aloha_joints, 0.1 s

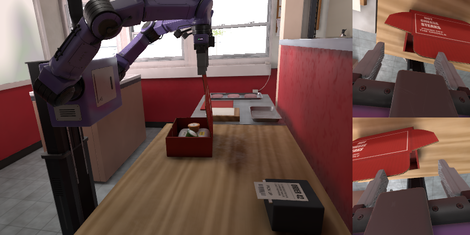R joints 136 9 54 64 -2 -111 76, 545 -60 1170, 1 1 -100, 1 -100 -1, 93. L joints 139 29 53 76 -10 -113 72, 543 193 1170, 1 -1 -100, 1 -100 1, 93. Torso joints 732. Base. Camera 603 -975 1264, -17 94 -29, 99 16 -6
[2.428, 0.499, 0.922, 1.322, -0.178, -1.979, 1.259, 0.99, 2.377, 0.155, 0.943, 1.120, -0.041, -1.931, 1.331, 0.99, 0.732, 0.000, 0.000, 0.000]

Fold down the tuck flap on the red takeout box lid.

[2.443, 0.554, 0.904, 1.463, -0.237, -1.907, 1.276, 1.00, 2.392, 0.204, 0.943, 1.274, -0.105, -1.838, 1.348, 1.00, 0.731, 0.000, 0.000, 0.000]
